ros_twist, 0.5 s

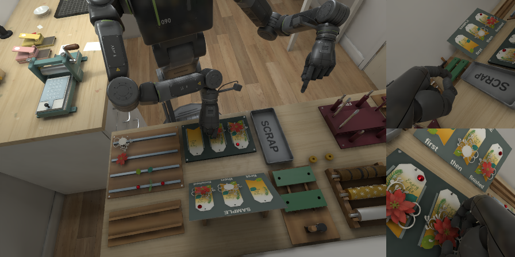R 392 24 10, 1 -7 -100, 95 -30 3, 13, tips 18 26 107, 18 65 108, 6 44 67, -10 41 59, -21 40 53. L 391 384 163, 23 -16 -96, -80 54 -28, 0, tips 33 -78 94, 29 -110 122, 6 -40 64, -10 -38 59, -22 -38 55. Base. Camera 786 -104 747, -50 6 -86, 28 96 -9

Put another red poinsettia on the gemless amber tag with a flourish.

right_twist: {linear: {x: 0.002, y: -0.001, z: 0.007}, angular: {x: 0.00, y: 0.00, z: 0.00}}
right_gripper: {position: 0.022}
right_thumb: {thumb_x: -0.003, thumb_y: -0.018, thumb_z: 0.003}
right_index: {index_x: -0.004, index_y: 0.025, index_z: 0.001}
right_middle: {middle_x: 0.000, middle_y: 0.000, middle_z: 0.011}
right_ring: {ring_x: 0.000, ring_y: -0.003, ring_z: 0.009}
right_little: {little_x: -0.001, little_y: -0.001, little_z: 0.006}
left_twist: {linear: {x: 0.001, y: 0.000, z: 0.000}, angular: {x: 0.00, y: 0.00, z: 0.00}}
left_gripper: {position: 0.000}
left_thumb: {thumb_x: 0.000, thumb_y: 0.000, thumb_z: 0.000}
left_index: {index_x: 0.000, index_y: 0.000, index_z: 0.000}
left_middle: {middle_x: 0.000, middle_y: 0.000, middle_z: 0.000}
left_ring: {ring_x: 0.000, ring_y: 0.000, ring_z: 0.000}
left_little: {little_x: 0.000, little_y: 0.000, little_z: 0.000}
cmd_vel: {linear: {x: 0.000, y: 0.000}, angular: {z: 0.000}}
